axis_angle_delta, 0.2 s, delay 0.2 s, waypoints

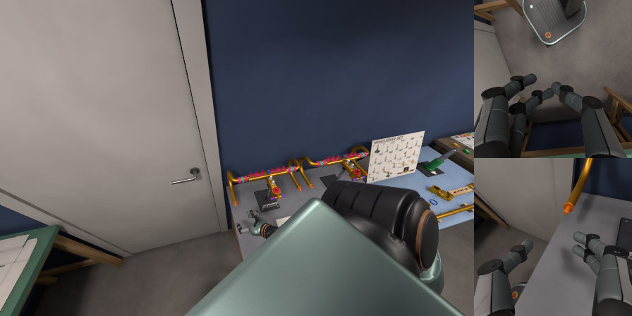R 340 -268 900, 77 11 -63, 8 -99 -8, 63, tips 0 -41 145, 12 39 146, -12 39 146. L 192 269 943, -2 -2 -100, -81 58 0, 8, tips 0 6 144, 12 -33 146, -12 -5 145. Base. Head -38 47. Camera 113 -48 1693, 54 -42 -73, -61 -79 0

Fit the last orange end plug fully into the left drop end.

right position: -1.9 0.1 0.6; rotation: -0.49 0.28 0.83 23.0; gripper: 6.3; thumb: 0.0 0.0 0.0; index: 0.0 0.0 0.0; middle: 0.0 0.0 0.0
left position: 0.0 0.0 0.0; rotation: 0.85 -0.52 -0.01 0.2; gripper: 0.7; thumb: 0.0 -0.1 0.0; index: 0.0 0.0 0.0; middle: 0.0 0.1 0.0
base: 0.0 0.0 0.0
head: 0.2 0.0
